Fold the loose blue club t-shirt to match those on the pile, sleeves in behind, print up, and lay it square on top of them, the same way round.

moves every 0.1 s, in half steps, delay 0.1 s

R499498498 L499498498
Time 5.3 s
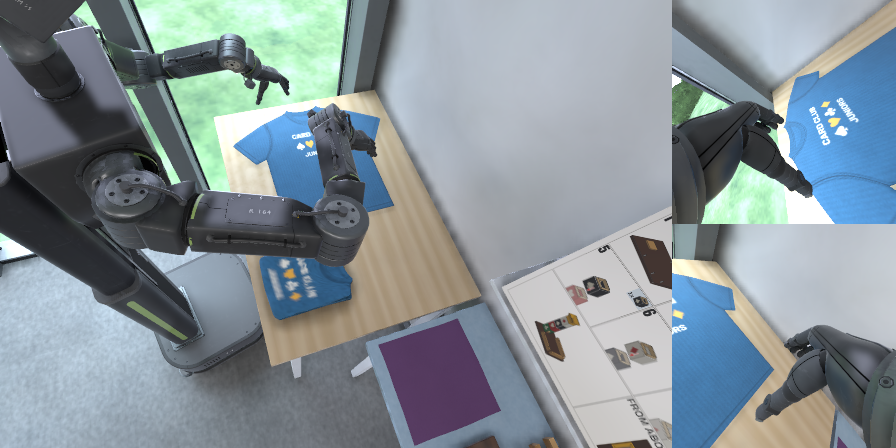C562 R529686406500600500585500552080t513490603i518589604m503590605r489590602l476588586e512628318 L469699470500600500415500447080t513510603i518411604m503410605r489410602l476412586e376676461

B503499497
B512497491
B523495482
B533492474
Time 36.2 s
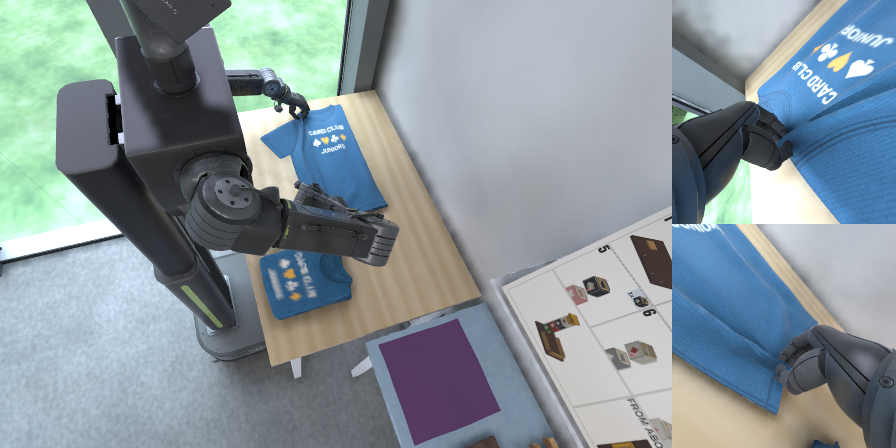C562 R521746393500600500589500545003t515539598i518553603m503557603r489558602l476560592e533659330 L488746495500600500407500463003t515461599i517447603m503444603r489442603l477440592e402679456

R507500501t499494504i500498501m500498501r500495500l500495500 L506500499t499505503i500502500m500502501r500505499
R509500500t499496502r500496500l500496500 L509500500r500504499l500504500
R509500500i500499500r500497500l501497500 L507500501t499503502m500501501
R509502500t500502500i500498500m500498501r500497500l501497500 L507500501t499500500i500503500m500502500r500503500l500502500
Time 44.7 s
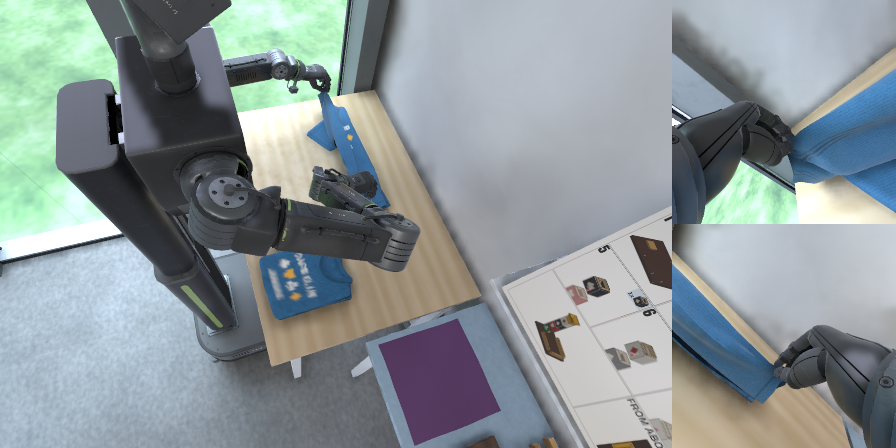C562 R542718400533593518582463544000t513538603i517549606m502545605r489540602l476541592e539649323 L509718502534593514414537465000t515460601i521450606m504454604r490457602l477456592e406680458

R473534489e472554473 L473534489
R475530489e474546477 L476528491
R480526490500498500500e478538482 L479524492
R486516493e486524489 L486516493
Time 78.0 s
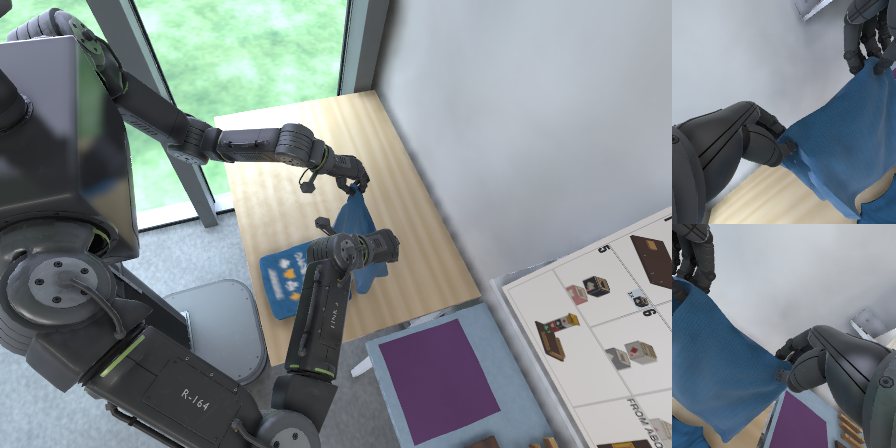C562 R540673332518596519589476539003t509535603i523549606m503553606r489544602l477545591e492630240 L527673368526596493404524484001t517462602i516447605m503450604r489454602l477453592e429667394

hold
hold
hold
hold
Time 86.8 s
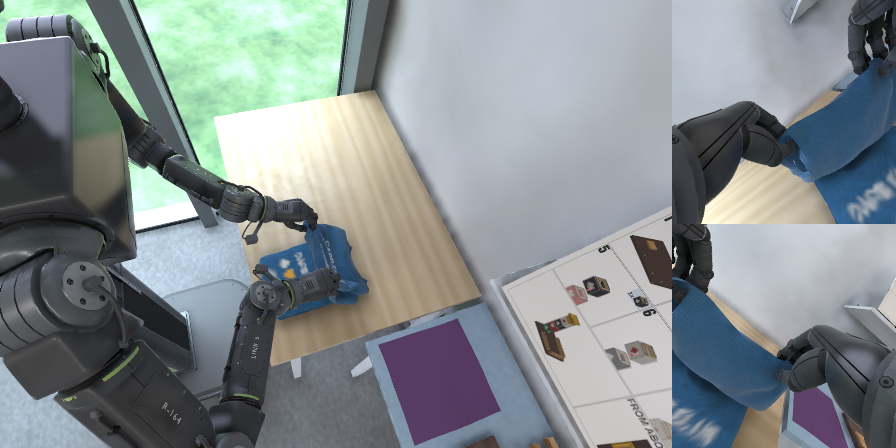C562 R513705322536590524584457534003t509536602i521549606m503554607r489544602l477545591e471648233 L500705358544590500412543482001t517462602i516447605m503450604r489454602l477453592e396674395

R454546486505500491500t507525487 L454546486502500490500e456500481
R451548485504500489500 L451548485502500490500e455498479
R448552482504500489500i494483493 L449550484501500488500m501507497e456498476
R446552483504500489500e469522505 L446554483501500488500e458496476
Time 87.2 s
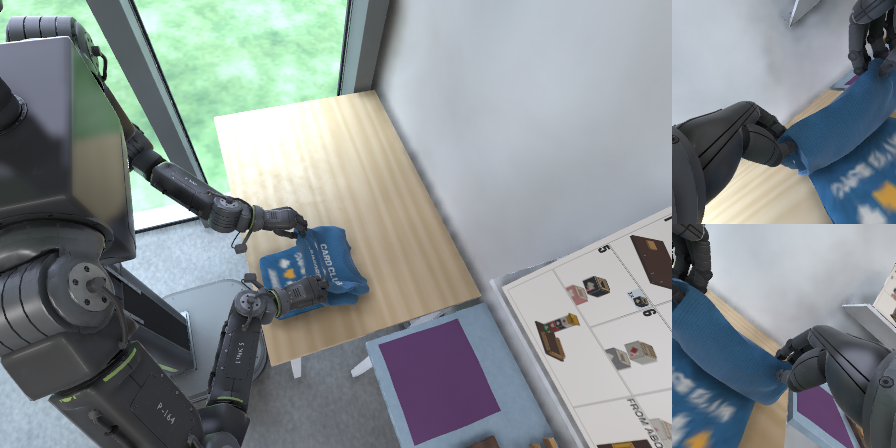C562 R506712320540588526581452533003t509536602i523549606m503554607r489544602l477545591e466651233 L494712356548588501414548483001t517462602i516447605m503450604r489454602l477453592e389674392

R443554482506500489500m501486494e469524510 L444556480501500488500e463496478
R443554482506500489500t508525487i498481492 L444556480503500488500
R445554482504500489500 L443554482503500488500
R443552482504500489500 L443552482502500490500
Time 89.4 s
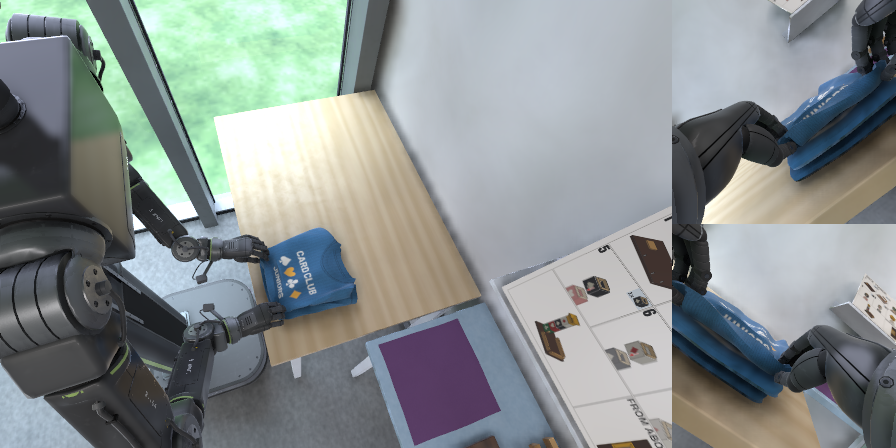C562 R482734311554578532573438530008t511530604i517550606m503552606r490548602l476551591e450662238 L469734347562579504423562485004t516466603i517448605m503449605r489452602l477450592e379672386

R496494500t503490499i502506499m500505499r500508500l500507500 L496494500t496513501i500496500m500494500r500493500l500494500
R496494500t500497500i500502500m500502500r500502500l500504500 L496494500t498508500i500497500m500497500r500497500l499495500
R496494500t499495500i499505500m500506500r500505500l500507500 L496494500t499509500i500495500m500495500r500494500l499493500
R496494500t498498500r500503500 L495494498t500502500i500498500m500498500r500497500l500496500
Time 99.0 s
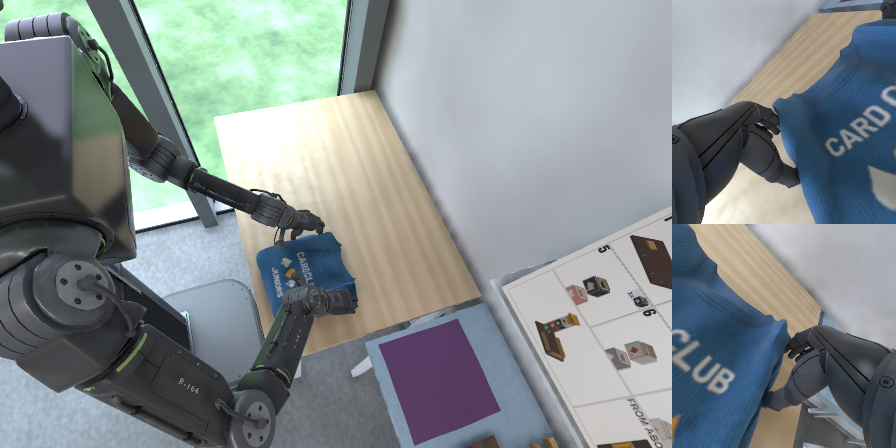C562 R522735316500600500595500533063t513501605i518577606m503577605r490577602l477578591e476654247 L500732365501600498405500467063t512498604i518423605m503423605r489423603l477423591e408674386

R497498504 L500494491485500496500
Rt500503500i500501499m500499500r500496500l500496501 L502494490484500494500e503496525
R497498504t500509500i500498500m500497500r500495500 L501496488481500493500e503496525
R495498504t500507500i500499500l500496501 L502496486481500493500e501496522
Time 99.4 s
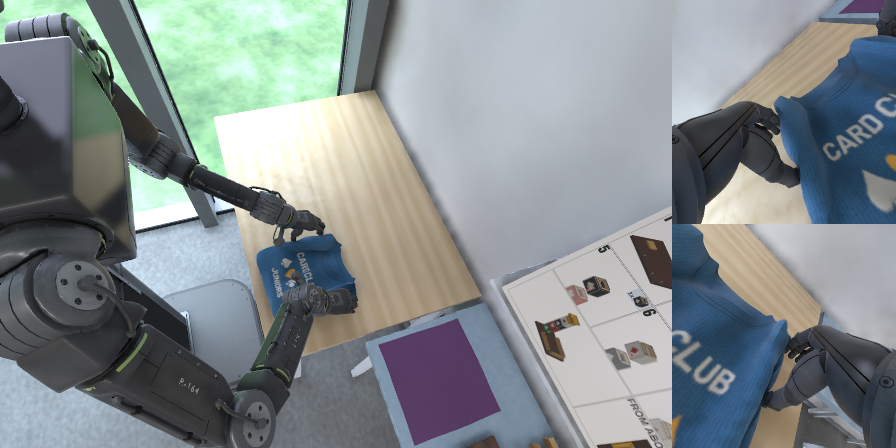C562 R522735317500600500595500533060t513504605i517577605m503576605r490575602l477574592e476654247 L501731363503599490405500468063t512498604i518423605m503423605r489423603l477423591e408674389

Ri500498500m500497500r500496500l500499500 L502496486481500493500
R495500504i500498500m500497500r500496500l500499499 L503496483481502493500
Rm500497500r500496500l499499499 L503498483482504495500
R497500504i501498500r500497500l499500499 L503500483484506494500
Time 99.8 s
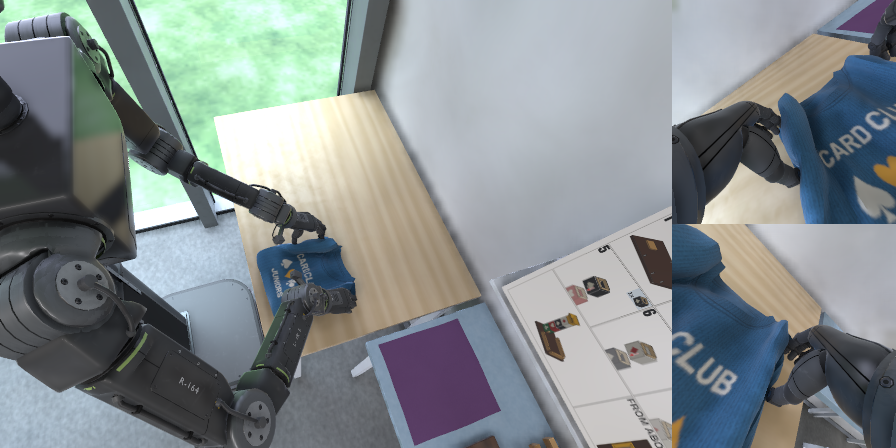C562 R521735317500600500595499532053t513509605i517576605m503573605r490570602l478568593e476654248 L502731360507598480405500468063t512498604i518423605m503423605r489423603l477423591e408674391

R497498504m500498500r500498500l499501498 L506498484485506496500
Rr500498500 L504498485488506497500
R495498504l500501498 L503498488490506498500
R497500504i501498500l500500499
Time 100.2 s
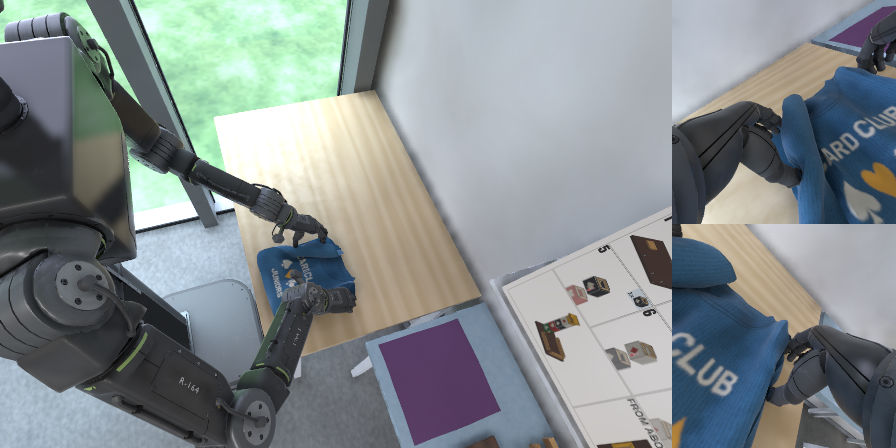C562 R521735317500600500595500532051t513509605i517575605m503571605r490568602l477568592e476654248 L503731358508596474404500471063t512498604i518423605m503423605r489423603l477423591e408674392

hold
Rm500499500
Rr500499500
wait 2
Lt501500500
hold
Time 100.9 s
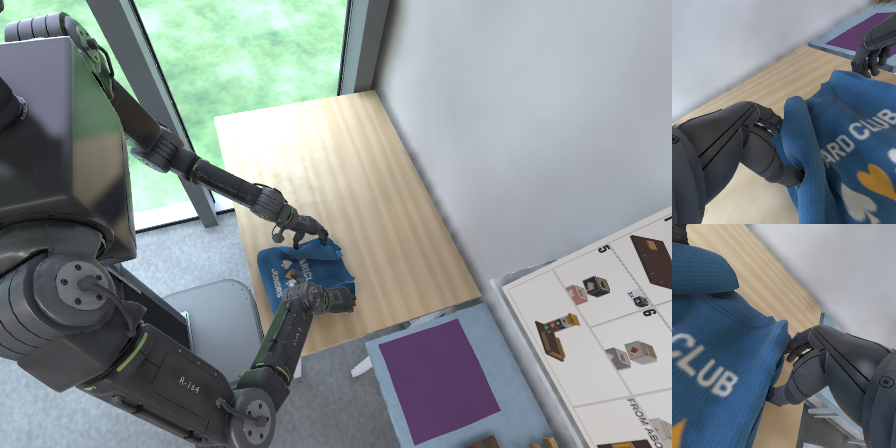C562 R521735318501600500595499532051t513509605i517575605m503570605r490566602l477568592e476654248 L503731357508596472404500472063t513499604i518423605m503423605r489423603l477423591e409674392

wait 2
R497500499 L496500506502498499500
R498498496 L493502514504498500500
R500498491 L490502522507496501500t500500501
R501498488 L489502527510496502500
R504498485 L486500531512496503500
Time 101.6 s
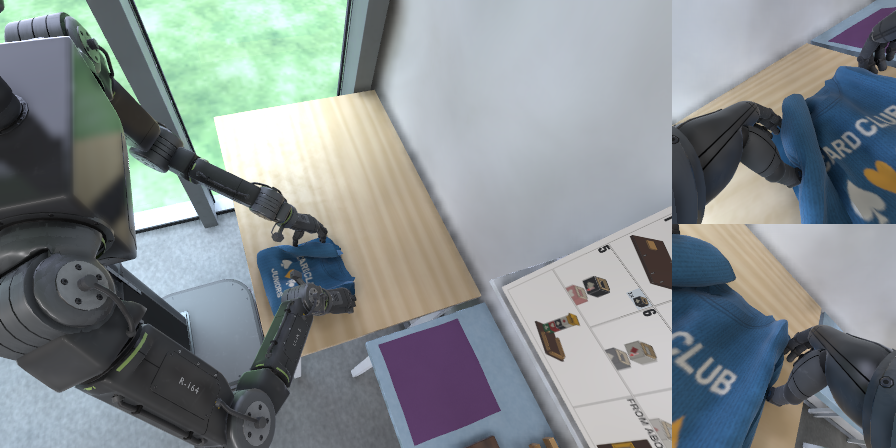C562 R522735317500600500595500533050t513509605i518574605m503570605r490566602l477568592e476654248 L502731359508596474404500471063t513499605i518423605m503423605r489423603l477423591e408674392

R503496483i500499500 L486500535513496505500t500500499
R504494480 L483500539515498504500t500499500i500503500m500501500r500504500l500502501
R503492479 L483500543516498506500t500494500i500505500m500502500r500506500l500504501
R502490477t500494500i500503500m500506500r500510500l500508500 L482498546518500505500t500491500i500507500m500504500r500507500l500505501
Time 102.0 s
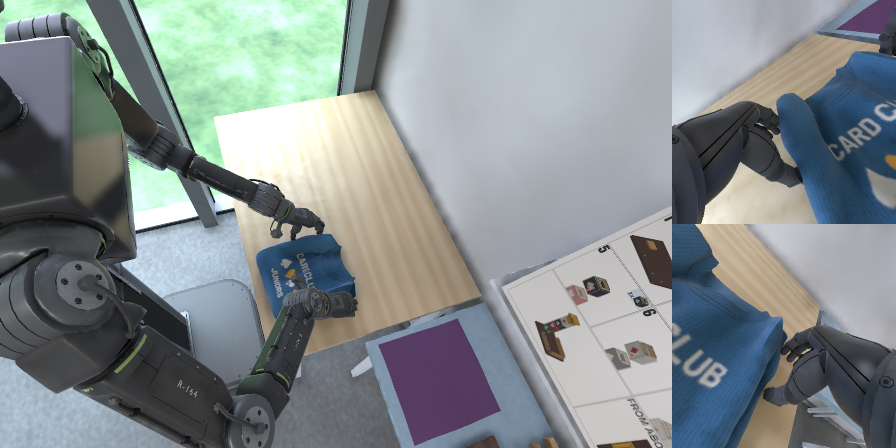C562 R523735314500600500595500533050t513509605i518573605m503570605r490566602l477568592e476653245 L500731366506598483405500469060t513497605i518425605m503423605r489426603l477425592e406673394

R502488475t500493500i500504500m500507500r500511500l500509499 L482496546516500506500t500501499i500498500m500499500r500496500l500498499
R500484476 L481492540515500504500l500494498
R497480475l500504499 L479488536514500502500t500506500
R492474477501500497500 L477482531515500500500
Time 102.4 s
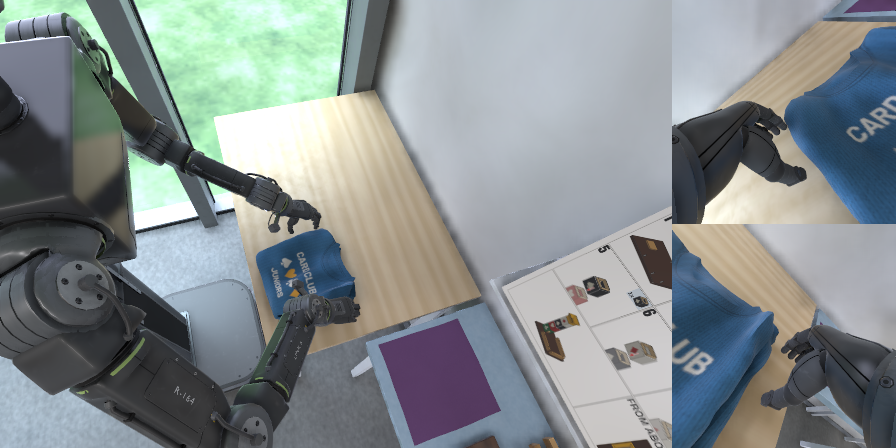C562 R523733310500600500595500533061t513503605i518576605m503576605r490577603l478575592e476651242 L497731372503599490405500469060t513497604i518424605m503423605r489423603l477423591e404673397

R486470475502500495500t500499500 L475478527514500498500l500500501
R483468477503500492500 L473476523514500496500
R479466479504500489500e488480466 L474474519512500492500l500501500
R480468481504500489500 L474476514510500493500
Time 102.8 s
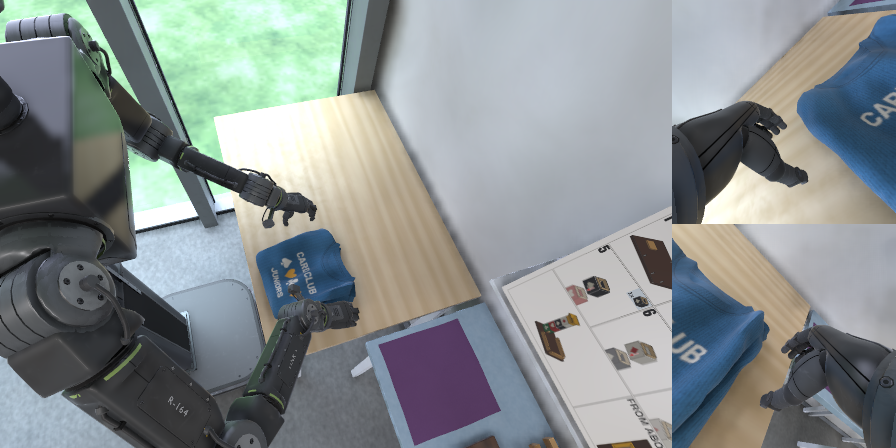C562 R521728306503600501595497533063t513501605i518577605m503577605r490577602l477578591e475649237 L494727377505600498405504469063t513499605i518423605m503423605r489422603l477423591e400672399

R482470484503500492500 L476478511507498492500l500498499
R487480491502500495500 L484484508
R491488495
L496496502502500499500l499497499
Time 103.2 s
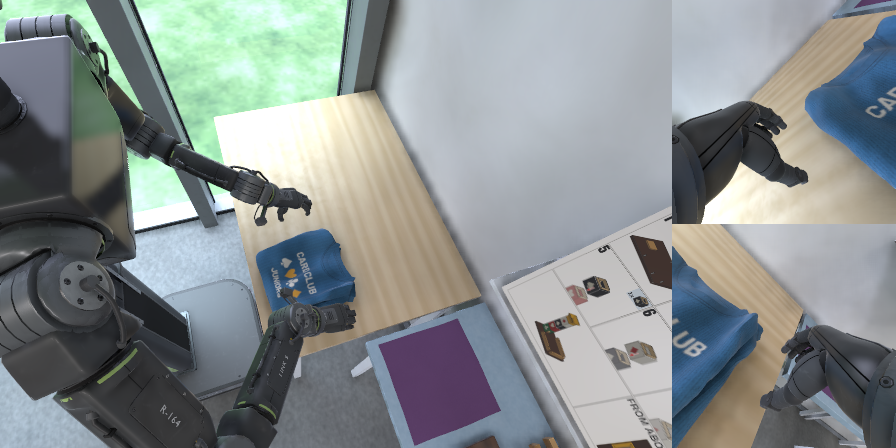C562 R519724304508600503594492532063t513501605i518577605m503577605r490577602l477578591e473646232 L491724379508600502405509469063t513499605i518423605m503423605r489422603l478424591e395672400

hold
hold
R488492499501500497500 L489494496e494498507
R478486495 L479486492501500497500
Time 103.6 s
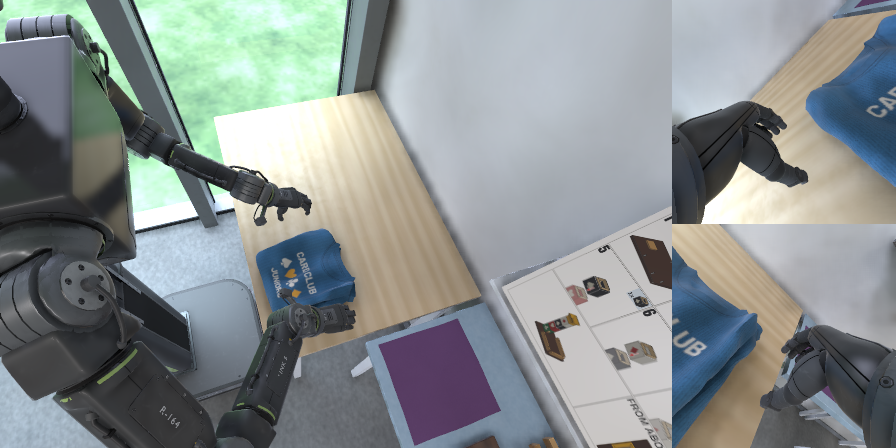C562 R519724304508600503594491532063t513501605i518577605m503577605r490577602l477578591e472645232 L490724379508600503405509469063t513499605i518423605m503423605r489422603l477423591e395672401

R463476491502500495500 L465478487502498495500
R450468488503500492500 L454472482503498492500
R435462484504500489500 L442466474502498490500
R423458481503500488500 L433464470503498488500
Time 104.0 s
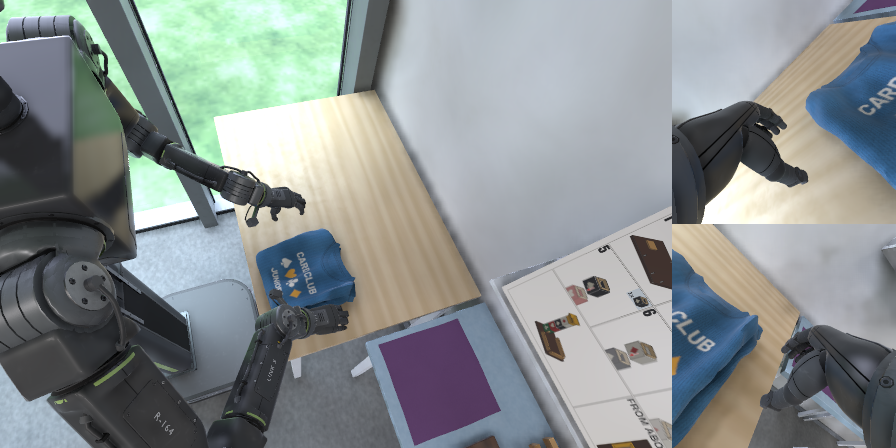C562 R513720303511599504594488532063t513501605i518577605m503577605r490577602l477578591e470644229 L485721377511599504406512469063t513499605i518423605m503423605r489422603l477423591e391671401

R413456479505500487500 L422462466504498485500
R403458477504500485500 L414464463506498484500e417484488
R396464476506500484500 L408466459506500484500
R392470476507500481500e456484467 L403468457507500481500
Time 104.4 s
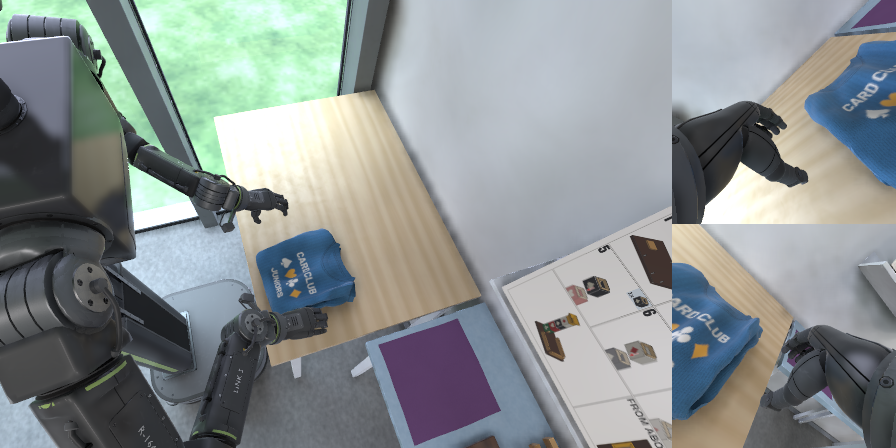C562 R500714299519598506593480532063t513501605i518577605m503577605r490577602l477578591e464641222 L474715371519598506407520468063t513499605i518423605m503423605r489422603l477423591e379670399

R391474474507500481500 L403472457507500481500
R391476474507500481500 L403474457506500480500
R394480477507500481500 L408478459507500481500
R399486478507500481500 L413482461505500482500e431462488
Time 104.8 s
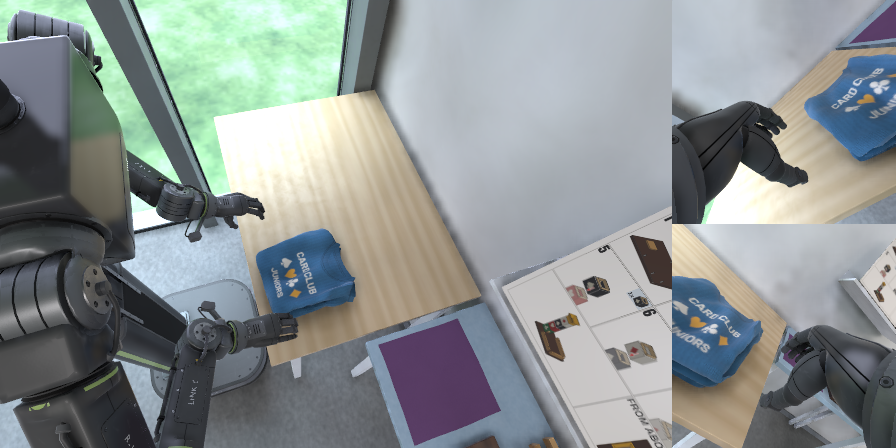C562 R483709295529595510590470531063t513501605i518577605m503577605r490577602l477578591e457639217 L459710364529595510410530469063t513499605i518423605m503423605r489422603l477423591e365665396

R410490482506500484500e446506488 L424488465506500484500
R423496485507500486500e442508489 L433492470504500485500
R439500487504500489500e447508491 L445496477503500488500
R453502489502500490500e458506495 L458498482502500490500
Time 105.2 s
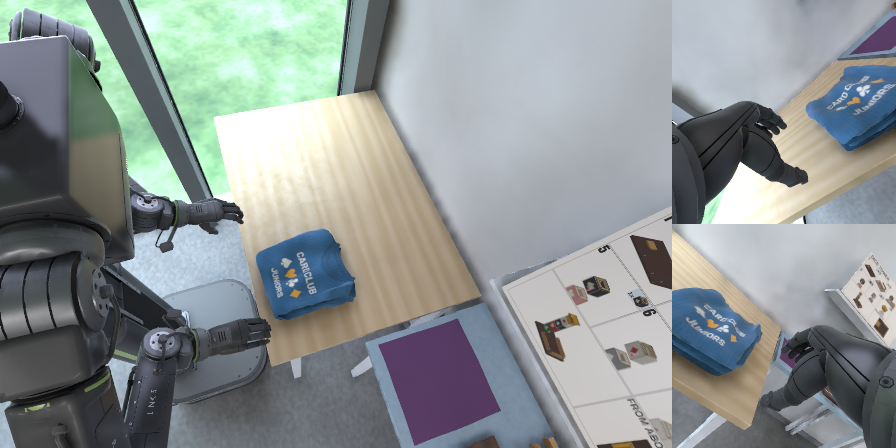C562 R469708291538592513587460530063t513501605i518577605m503577605r490577602l477578591e446640214 L446708358538592513413540470063t513499605i518423605m503423605r489422603l477423591e353659394

R471502494e472504497 L475500489
R486500498 L489500494
hold
hold
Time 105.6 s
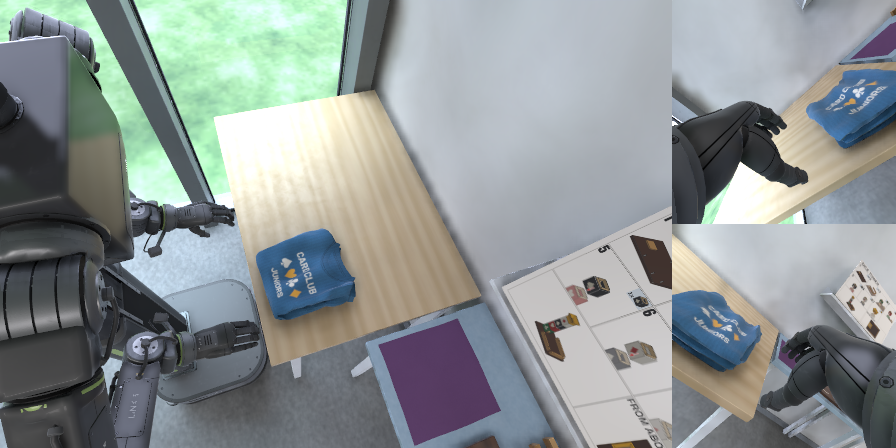C562 R465708290540591514586458530063t513501605i518577605m503577605r490577602l477578591e443640214 L443708357540591514414542470063t513499605i518423605m503423605r489422603l477423591e352657394

hold
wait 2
L501502502
R501502502
hold
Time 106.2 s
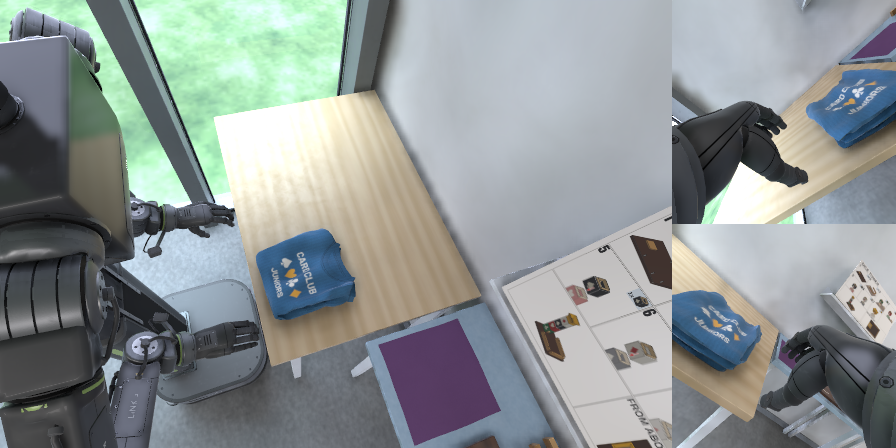C562 R465708290540591514586458530063t513501605i518577605m503577605r490577602l477578591e443640214 L443708357540591513414542470063t513499605i518423605m503423605r489422603l477423591e352657394

hold
hold
hold
hold
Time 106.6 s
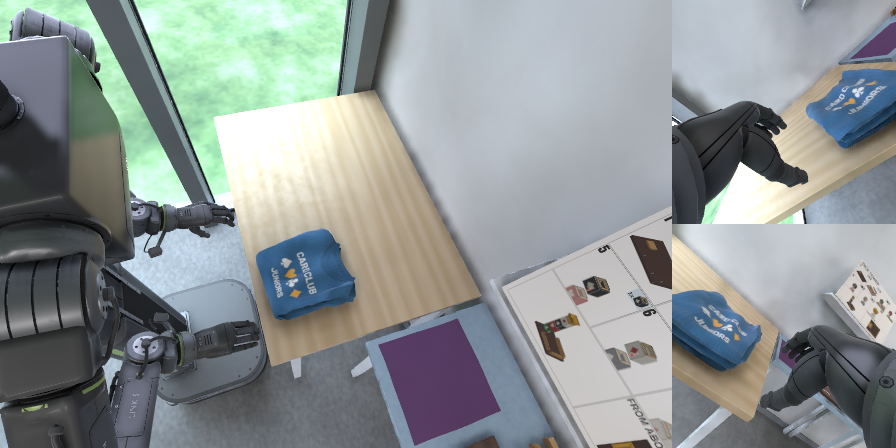C562 R465708290540591514586458530063t513501605i518577605m503577605r490577602l477578591e443640214 L443708357540591513414542470063t513499605i518423605m503423605r489422603l477423591e352657394

hold
hold
hold
hold
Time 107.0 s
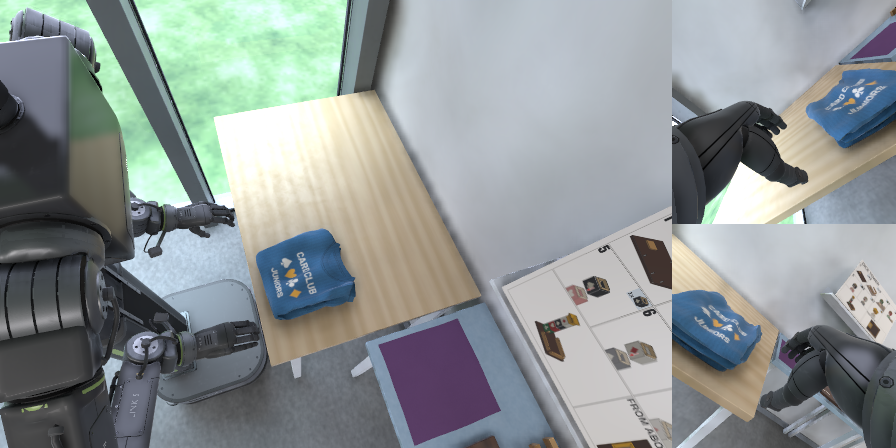C562 R465708290540591514586458530063t513501605i518577605m503577605r490577602l477578591e443640214 L443708357540591513414542470063t513499605i518423605m503423605r489422603l477423591e352657394

done
